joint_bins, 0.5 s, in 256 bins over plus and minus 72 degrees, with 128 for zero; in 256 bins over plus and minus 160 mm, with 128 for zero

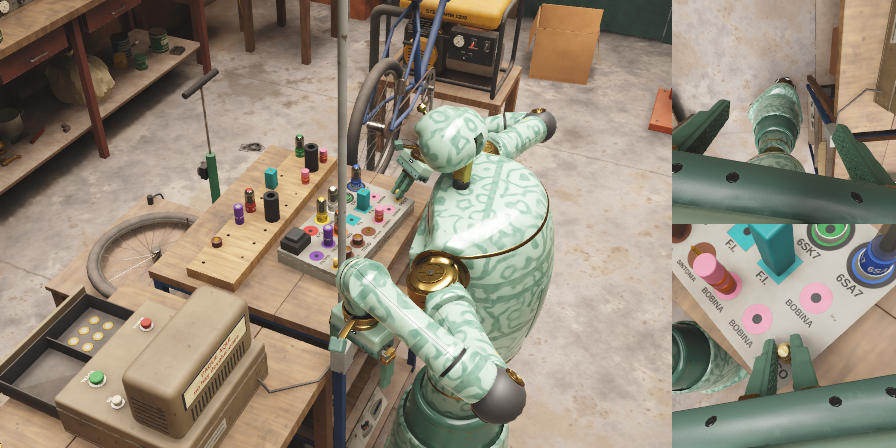R joints 106 121 -116 130 -100 62 -59, 290 -408 78, 39 39 -83, 71 -70 0, 15. L joints 84 126 -37 131 -118 153 -163, 152 452 334, 0 -1 -100, 90 -43 1, 110. Torso joints 346. Base. Camera -83 1302 1390, 24 -73 -64, -95 -31 0

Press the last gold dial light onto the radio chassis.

128 126 124 127 128 124 129 0 128 128 128 128 128 128 128 255 128 128 128 128
